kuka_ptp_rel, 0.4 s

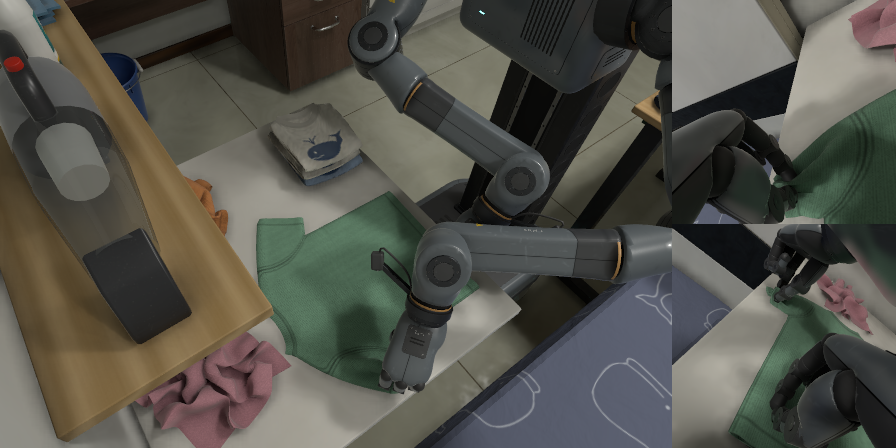R joints 64 -2 -90 88 25 -93 110, 417 222 757, 0 1 -100, 100 -6 0, 0, tips 17 43 120, 24 52 121, 6 44 71, -13 40 64. L joints 28 53 -47 101 21 -77 85, 606 292 756, -1 -1 -100, -82 -57 1, 0, tips 16 -39 121, 24 -54 122, 6 -44 64, -13 -41 57. Torso joints 580. Base. Camera 816 426 1496, -33 -47 -82, -82 58 0

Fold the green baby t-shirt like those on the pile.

R: PTP_REL {A1 0.04, A2 0.11, A3 0.13, A4 -0.10, A5 0.02, A6 0.13, A7 -0.20}
R: SET_thumb({thumb_x -2.2, thumb_y -22.4, thumb_z 9.4})
R: SET_index({index_x 2.3, index_y 21.4, index_z 10.3})
R: SET_middle({middle_x 0.0, middle_y 0.1, middle_z 4.3})
R: SET_ring({ring_x -0.1, ring_y 0.0, ring_z 3.3})
L: PTP_REL {A1 0.40, A2 0.17, A3 -0.34, A4 -0.22, A5 0.30, A6 0.18, A7 0.12}
L: SET_thumb({thumb_x -0.3, thumb_y 3.1, thumb_z 3.3})
L: SET_index({index_x 0.9, index_y -3.6, index_z 3.5})
L: SET_middle({middle_x 0.0, middle_y 0.0, middle_z -1.0})
L: SET_ring({ring_x -0.1, ring_y -0.8, ring_z -0.9})
